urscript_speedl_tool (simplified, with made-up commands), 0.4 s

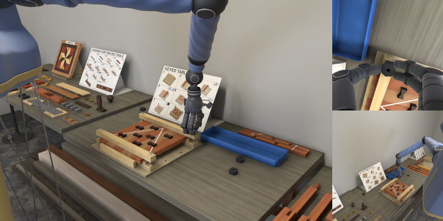R 116 637 1320, 0 100 0, -51 0 -86, 27, tips 0 -27 158, 15 22 160, -15 24 160. Base. Camera 724, -1 37 93, 100 2 0

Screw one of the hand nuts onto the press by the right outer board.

speedl(in_tool([0.000, 0.004, 0.002, 0.00, 0.02, 1.36]), a=5)
rq_move(240)
set_thumb([0.000, 0.034, -0.018])
set_index([0.000, -0.027, -0.012])
set_middle([0.000, -0.027, -0.013])
set_base([0.000, 0.000, 0.000])
